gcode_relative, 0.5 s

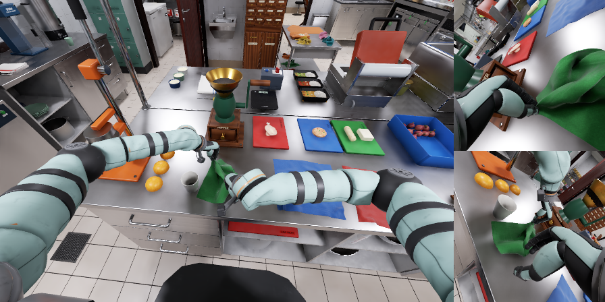R 369 21 977, 0 0 -100, 91 42 -1, 38, tips 13 14 104, 17 65 106, 3 65 105. L 573 117 903, 1 0 -100, -74 67 0, 0, tips 11 -34 105, 16 -44 106, 4 -36 104. Base. Head 6 46. Camera 89 8 1489, 67 7 -74, 10 -100 0

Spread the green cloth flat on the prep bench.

T1 G91 G1 X11.6 Y25.2 Z-22.6 A0.8 B-0.8 C-7.1 S36.5
T1 M100 (index) 0.0 -1.2 0.0
T1 M100 (middle) 0.0 -1.1 0.0
